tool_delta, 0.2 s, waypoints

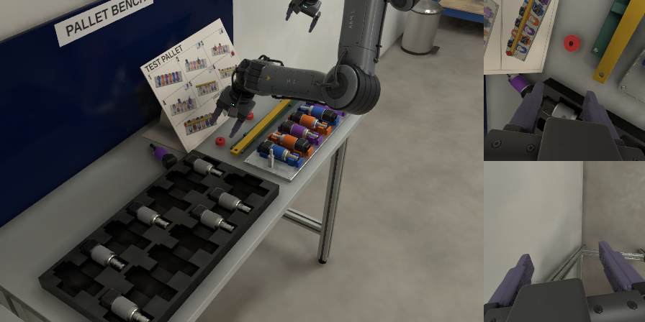R 231 799 1887, -17 90 39, 87 33 -37, 94. L -55 830 1201, -38 91 14, 83 41 -37, 58. Base. Camera 948, 0 63 78, 100 0 0

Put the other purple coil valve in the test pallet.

R500500500 L473469517502503467500 B500500500
